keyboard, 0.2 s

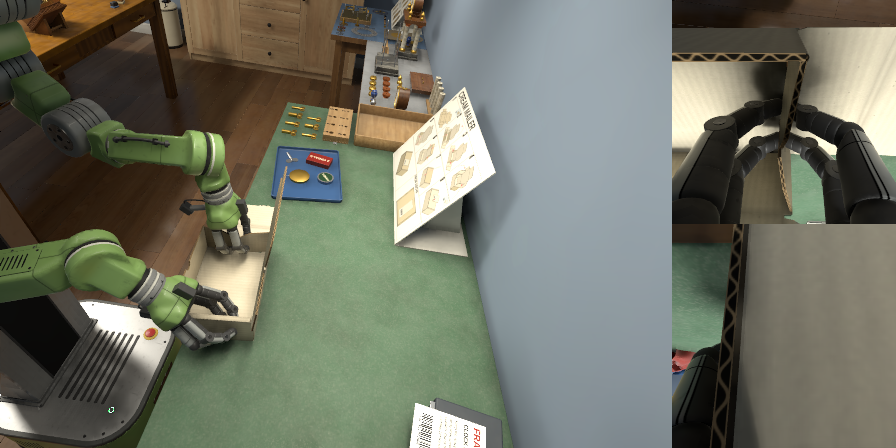R -131 642 343, 75 66 -5, 7 0 100, 5, tips 18 -12 144, 18 9 143, -18 10 143, -18 -11 144. L -151 652 559, 20 98 -2, 4 1 100, 0, tips 18 5 145, 18 -7 145, -18 -6 145, -18 6 145. Base. Camera 1495, 8 70 71, 99 -12 0

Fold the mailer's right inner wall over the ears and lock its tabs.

R> f2 w1 x5 ring 0 -1 0
